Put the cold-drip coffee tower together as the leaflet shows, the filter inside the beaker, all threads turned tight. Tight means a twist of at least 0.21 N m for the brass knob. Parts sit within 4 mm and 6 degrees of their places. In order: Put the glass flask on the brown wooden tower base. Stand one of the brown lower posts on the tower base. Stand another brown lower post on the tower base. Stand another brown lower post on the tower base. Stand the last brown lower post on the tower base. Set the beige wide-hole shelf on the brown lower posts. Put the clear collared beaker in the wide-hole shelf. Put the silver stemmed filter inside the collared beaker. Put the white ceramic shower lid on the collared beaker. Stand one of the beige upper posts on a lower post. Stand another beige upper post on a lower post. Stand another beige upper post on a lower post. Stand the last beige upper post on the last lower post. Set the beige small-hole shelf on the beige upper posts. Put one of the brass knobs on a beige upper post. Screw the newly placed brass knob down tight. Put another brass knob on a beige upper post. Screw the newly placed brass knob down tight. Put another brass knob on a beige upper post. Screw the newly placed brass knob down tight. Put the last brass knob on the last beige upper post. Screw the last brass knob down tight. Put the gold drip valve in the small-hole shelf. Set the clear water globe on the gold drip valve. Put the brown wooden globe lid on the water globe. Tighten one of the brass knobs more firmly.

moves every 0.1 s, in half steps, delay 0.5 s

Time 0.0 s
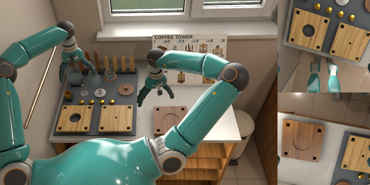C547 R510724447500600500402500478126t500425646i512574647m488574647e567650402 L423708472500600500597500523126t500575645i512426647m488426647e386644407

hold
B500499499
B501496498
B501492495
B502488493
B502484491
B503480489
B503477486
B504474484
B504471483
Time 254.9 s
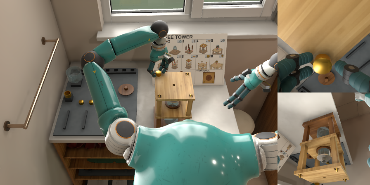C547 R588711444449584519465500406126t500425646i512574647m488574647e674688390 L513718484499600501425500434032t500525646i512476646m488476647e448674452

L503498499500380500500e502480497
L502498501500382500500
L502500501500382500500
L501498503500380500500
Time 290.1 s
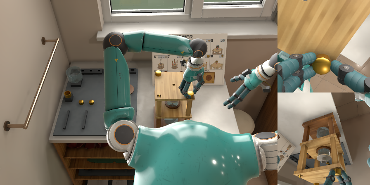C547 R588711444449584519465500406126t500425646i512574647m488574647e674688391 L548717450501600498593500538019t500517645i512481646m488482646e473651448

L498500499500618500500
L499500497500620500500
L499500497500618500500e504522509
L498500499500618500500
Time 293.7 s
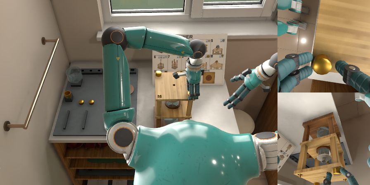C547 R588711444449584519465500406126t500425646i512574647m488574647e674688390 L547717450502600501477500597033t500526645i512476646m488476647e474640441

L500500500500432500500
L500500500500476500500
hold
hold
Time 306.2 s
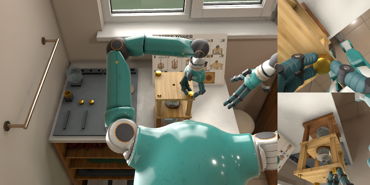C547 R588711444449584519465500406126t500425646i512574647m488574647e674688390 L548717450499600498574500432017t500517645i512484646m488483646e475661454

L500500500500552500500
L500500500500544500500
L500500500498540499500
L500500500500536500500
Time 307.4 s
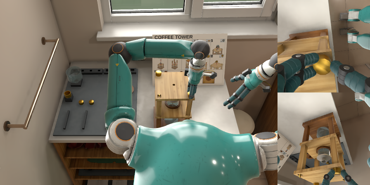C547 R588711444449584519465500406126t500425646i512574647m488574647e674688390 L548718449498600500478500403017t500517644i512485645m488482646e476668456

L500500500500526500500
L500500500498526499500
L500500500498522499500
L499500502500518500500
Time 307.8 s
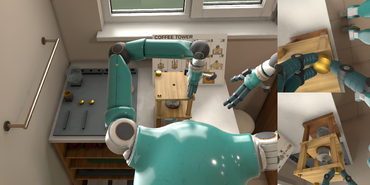C547 R588711444449584519465500406126t500425646i512574647m488574647e674688390 L548718449498600501470500405017t500517644i512484645m488483646e476668456

L499500502500516500500
hold
hold
L500500500500514500500
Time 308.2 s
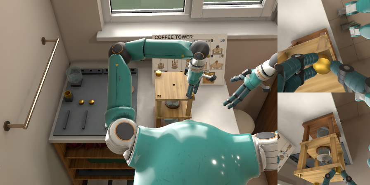C547 R588711444449584519465500406126t500425646i512574647m488574647e674688390 L548718449498600501457500410017t500517644i512484645m488483646e475668457

L500500500500526500500
L499500502500526500500
L499500502500522500500i500520492m500527488
L499500502500520500500
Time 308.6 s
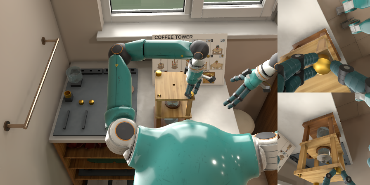C547 R588711444449584519465500406126t500425646i512574647m488574647e674688390 L548718449498600501449500414017t500517644i512484645m488483646e475669457

L500500500500516500500
L500500500499510502500i500522490
hold
hold
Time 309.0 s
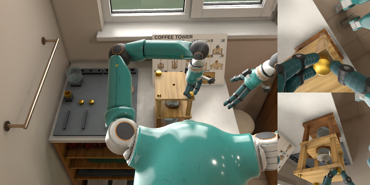C547 R588711444449584519465500406126t500425646i512574647m488574647e674688390 L548718449499600501439500421016t500517644i512485645m488482646e475670457

Lt500476488i500517493m500520492
Lt500492497i500506498m500507498
Lt500501500i500499500m500499500
Lt500502500i500498500m500498500
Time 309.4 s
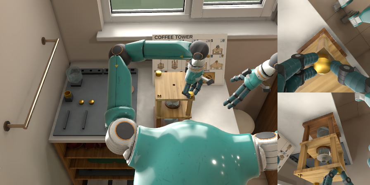C547 R588711444449584519465500406126t500425646i512574647m488574647e674688390 L548717449498600501431500428017t500517644i512484646m488483646e476671457

L500500500t500503500i500497500m500497500
Lt500503500i500496500m500497500
Lt500506500i500493500m500493499
Lm500495499
hold
Lm500499500
hold
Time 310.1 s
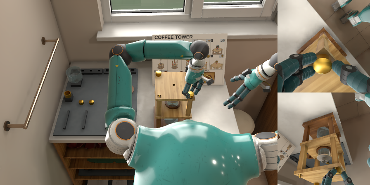C547 R588711444449584519465500406126t500425646i512574647m488574647e674688390 L548717449498600501430499429024t500521645i512481646m488480647e476671457

hold
L500478500
L497460501500496500500
L484464507500474500500
L465478516498450499500t500503500i500496500m500497500
L442488528498440499500e437486489
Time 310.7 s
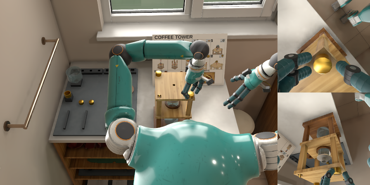C547 R588711444449584519465500406126t500425646i512574647m488574647e674688390 L548717449498600501430499429035t500527645i512475646m488475646e476671457

L425494537498440499500e421490484
L412500543500440500500e412498481
L405506546499440502500e411506478
L404512545497444501500e413510474
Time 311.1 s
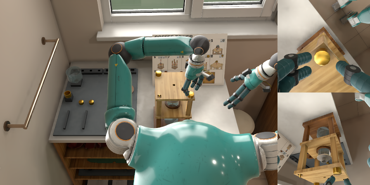C547 R589711444449584519465500406126t500425646i512574647m488574647e674688390 L546711450498600501436499423035t500527645i512475646m488474646e475667456

L403516547499444502500e416510469
L405522546499444502500
L408526546499444502500
L408534546499442502500
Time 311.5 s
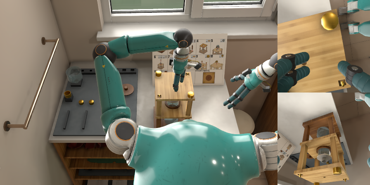C547 R588711444449584519465500406126t500425646i512574647m488574647e674688390 L531710457499600499476499403041t500529645i512471646m488472646e458666453

L411540545501442503500
L414544544501444503500
L415548543502444501500
L416552541502444501500e459514467
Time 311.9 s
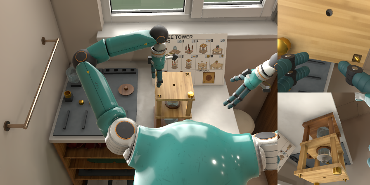C547 R588711444449584519465500406126t500425646i512574647m488574647e674688390 L509713467499600497519498402041t500530645i512471646m488472646e440668446

L417558539501444503500e466512471
L418558537501444503500
L419560536502446501500
L419558536502448501500
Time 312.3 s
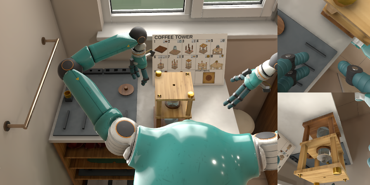C547 R588711444449584519465500406126t500425646i512574647m488574647e674688390 L490722476499600496559498419041t500530645i512471646m488472646e428673439

L415560534502450501500
L416560532502450501500
L415560534502450501500
L415560534502450501500
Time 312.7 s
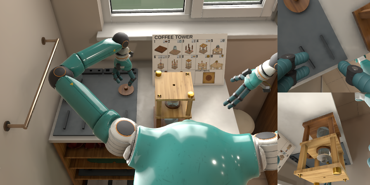C547 R588711444449584519465500406126t500425646i512574647m488574647e674688390 L471734484499600496587499451041t500530645i512471646m488472646e420677432

L416560532502450501500
L417560530502448501500
L418560528502446501500
L426558526503446502500
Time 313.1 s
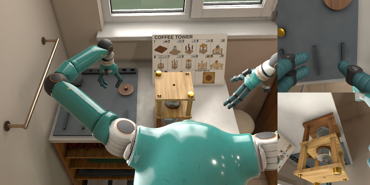C547 R588711444449584519465500406126t500425646i512574647m488574647e674688390 L452747491500600497599500488041t500530645i512471646m488472646e416681429

L438556522503446502500e507522511
L459546511502452501500
L478534506502460501500
L492520502502476501500
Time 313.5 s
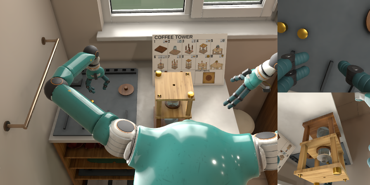C547 R588711444449584519465500406126t500425646i512574647m488574647e674688390 L434760498501600498596500527041t500530645i512471646m488472646e415687429

hold
hold
hold
L503516495
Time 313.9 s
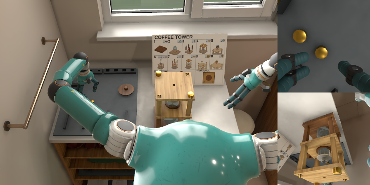C547 R588711444449584519465500406126t500425646i512574647m488574647e674688390 L420772502501600499579500562041t500530645i512471646m488472646e416693431

L508532491t500497500i500504500m500503500
L511542490t500498500i500501500m500501500
L510542492t500494499i500505499m500505499
L505538496t500500501i500501500m500501500
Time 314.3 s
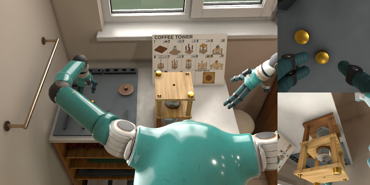C547 R588711444449584519465500406126t500425646i512574647m488574647e674688390 L419775502500600500572500570041t500530645i512471646m488472646e416694431

L501530498t500495499i500504499m500504499
L498518499t500501501i500501501m500500501
L500506500t500497499i500502500m500502500
Lt500502501i500500501m500499501
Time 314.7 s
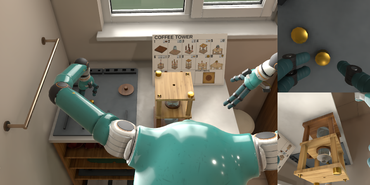C547 R588711444449584519465500406126t500425646i512574647m488574647e674688390 L420780501500600500572500570038t500528645i512473646m488473646e416696431

Lt500497500i500503500m500503500
Lt500497501i500504501m500504501
Lt500496500i500504500m500505500
Lt500496500i500505500m500505500
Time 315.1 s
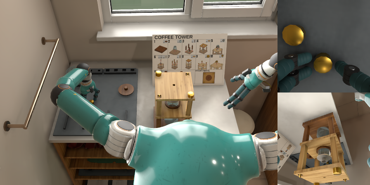C547 R588711444449584519465500406126t500425646i512574647m488574647e674688390 L421787500500600500572500570032t500524645i512475646m488476646e417699432

Lt500495500i500505500m500506500
Lt500495500i500505500m500505500
Lt500501500i500500499m500502500
Lt500495498i500504498m500504498
Lt500490496i500508497m500507497
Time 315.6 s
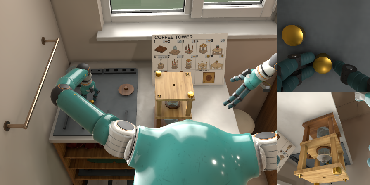C547 R588711444449584519465500406126t500425646i512574647m488574647e674688390 L421787500500600500572500570025t500522645i512479647m488479647e417699432

Lt500486494i500510497m500509496
Lt500491497i500507498m500506498
hold
hold
L500480500500498500500
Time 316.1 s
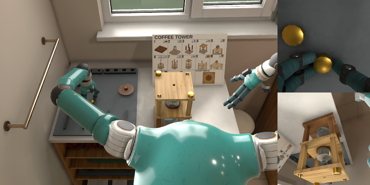C547 R588711444449584519465500406126t500425646i512574647m488574647e674688390 L421787500500600500572500570022t500520646i512481646m488482647e417699432

L503460499500494500500
L516444500500480500500
L533438503496462500500t500491497
L557438506496454500500t500490497i500508498m500507498
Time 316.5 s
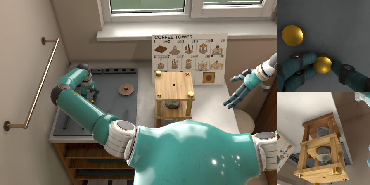C547 R588711444449584519465500406126t500425646i512574647m488574647e674688390 L421787500500600500572500570019t500519645i512482646m488483646e417699432

L575440507497454498500t500488496i500509497m500508497
L584444508497456498500i500510497m500509497
L590444509496456500500
L592446510496458500500e531474530
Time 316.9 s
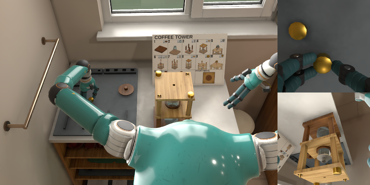C547 R588711444449584519465500406126t500425646i512574647m488574647e674688390 L422780500500600500567500575019t500519645i512482646m488483646e415695431

L592446510497460501500
L593446508497460501500
L591444507497458501500
L591444507497458501500
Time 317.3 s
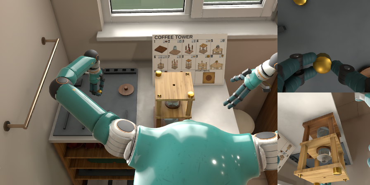C547 R588711444449584519465500406126t500425646i512574647m488574647e674688390 L437767502502600498538501593019t500518645i512482646m488483646e418690433

L589444506497458501500
L590442504497458501500
L590442502497456501500
L590440497499456502500
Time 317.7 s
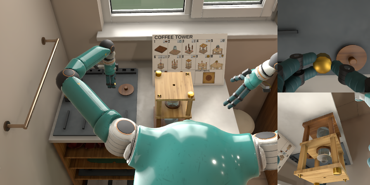C547 R588711444449584519465500406126t500425646i512574647m488574647e674688391 L457755504502600497508503600019t500518645i512482646m488483646e425685440

L589440494499456502500
L588444492499456502500
L590446488499454502500e559464514
L592448482501454503500
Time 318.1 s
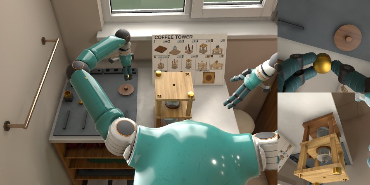C547 R588711444449584519465500406126t500425646i512574647m488574647e674688391 L477743506502600496476505597019t500518645i512482646m488483646e435680446

L593450476501456503500
L592456473499458502500
L593460469500458500500
L594464463502458501500
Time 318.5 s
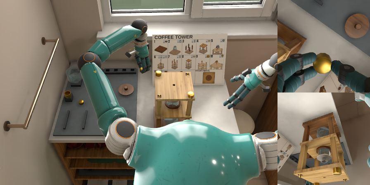C547 R588711444449584519465500406126t500425646i512574647m488574647e674688391 L497730505502600496445505584019t500518645i512482646m488483646e447674451

L592466459501458503500
L586472456501460503500
L582476455502462501500
L565482461502470501500
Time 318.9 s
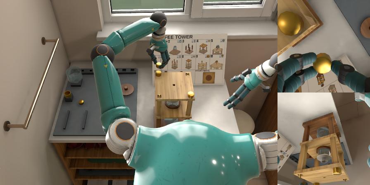C547 R588711444449584519465500406126t500425646i512574647m488574647e674688390 L517719501502600497421503561019t500518645i512482646m488483646e460667454

L543488470502480501500
L520496486500490500500
L506498497
hold
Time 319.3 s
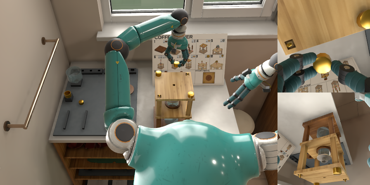C547 R588711444449584519465500406126t500425646i512574647m488574647e674688390 L537712493501600498406501534019t500518645i512482646m488483646e474661454

hold
L498514492503500499500
L496528486
L495530488
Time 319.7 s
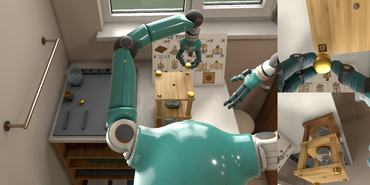C547 R589711444449584519465500406126t500425646i512574647m488574647e674688390 L548709487500600500402500518019t500518645i512482646m488483646e482658452

L498526492
L500524496
L501518498
L500510500
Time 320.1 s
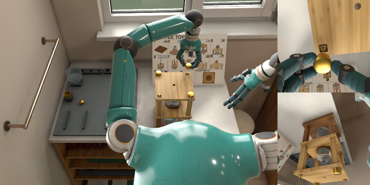C547 R588711444449584519465500406126t500425646i512574647m488574647e674688390 L548710486500600500402500518019t500518645i512482646m488483646e481658453

hold
hold
L499504502500548500500
L501504503501596498500
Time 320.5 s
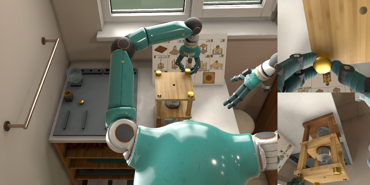C547 R588711444449584519465500406126t500425646i512574647m488574647e674688390 L547716484500600501402500518019t500518645i512482646m488483646e479660454

L501504503500612500500
L500504500500614500500
L502504501500616500500
L500502500500616500500
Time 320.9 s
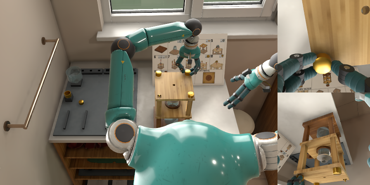C547 R588711444449584519465500406126t500425646i512574647m488574647e674688390 L547717484501600501402500522019t500518645i512482646m488483646e479660454

L500504500502616501500
L500504500502616501500
L502502501500616500500
L500504500500614500500
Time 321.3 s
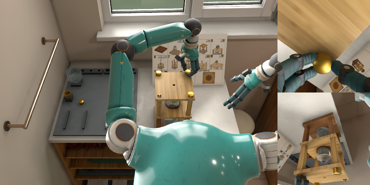C547 R588711444449584519465500406126t500425646i512574647m488574647e674688390 L548717484502600500450501587019t500518645i512482646m488483646e478664455

L500504500500616500500
L501502498500616500500e503508502
L500504500500616500500
L498504499500616500500
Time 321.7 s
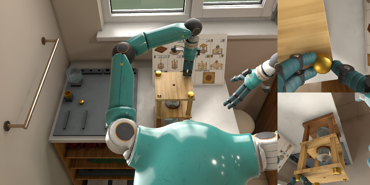C547 R588711444449584519465500406126t500425646i512574647m488574647e674688390 L548717484501600499533500594019t500518645i512482646m488483646e479668457

L498504499500614500500
L498504499500614500500
L500502500500616500500
L497504501500614500500
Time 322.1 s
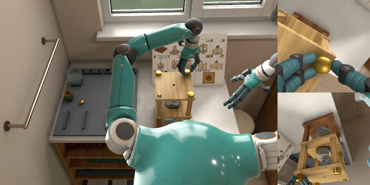C547 R588711444449584519465500406126t500425646i512574647m488574647e674688390 L548717484500600499593500537019t500518645i512482646m488483646e480671457

L497504501500614500500
L497502501500616500500
L499504502500616500500e497492498
L499504502500616500500
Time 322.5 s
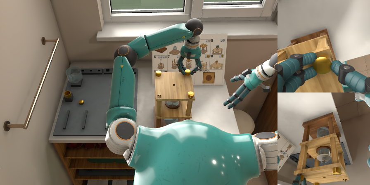C547 R588711444449584519465500406126t500425646i512574647m488574647e674688390 L548717484499600499589500454018t500518645i512482646m488483646e480673458

L499502502501614498500e494496499
L499504502501614498500
L499502502502616501500
L499502502502608501500
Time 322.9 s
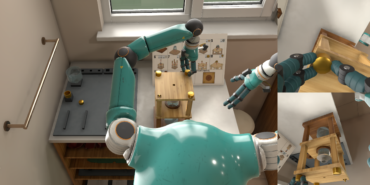C547 R588711444449584519465500406126t500425646i512574647m488574647e674688390 L548717483499600500523500403018t500518645i512482646m488483646e480675459

L499500502500568500500
L500498500500516500500t500491497i500508498m500506498
L501498498500454500500t500497499i500503499m500502499
L501498498500406500500t500501500i500499500m500499500
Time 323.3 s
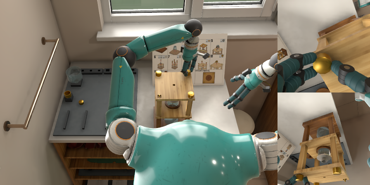C547 R588711444449584519465500406126t500425646i512574647m488574647e674688390 L547717484500600501442501418018t500518645i512482646m488484646e479674458

L503500499500384500500t500502500i500498500m500498500
L503500499500380500500t500503500i500497500m500497500
L504500500498380499500t500503500i500496500m500496500
L504500500498380499500t500505500i500496500m500495500
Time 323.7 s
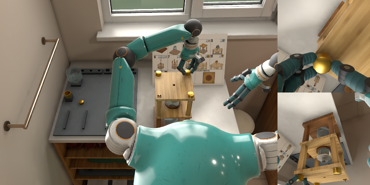C547 R588711444449584519465500406126t500425646i512574647m488574647e674688390 L547717484500600501418501442019t500518645i512482647m488483646e479675459

L502502501500380500500t500503500
L501502503500380500500t500502500m500497500
L501500503500380500500e501482494
L501500503500382500500
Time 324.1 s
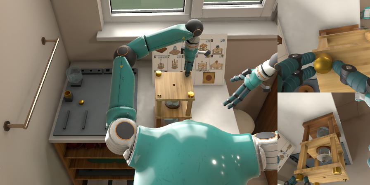C547 R588711444449584519465500406126t500425646i512574647m488574647e674688390 L548717483499600501489501401025t500522646i512479647m488481646e480673458

L499498502500382500500
L499502502498380499500
L499500502500380500500
L499500502500380500500
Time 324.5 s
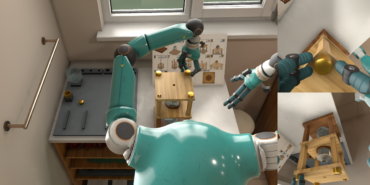C547 R588711444449584519465500406126t500425646i512574647m488574647e674688390 L548717484499600500571500430032t500525646i512476647m488476646e480672458

L497500501500380500500
L497500501500382500500
L497500501500380500500
L498500499498380499500e498478492
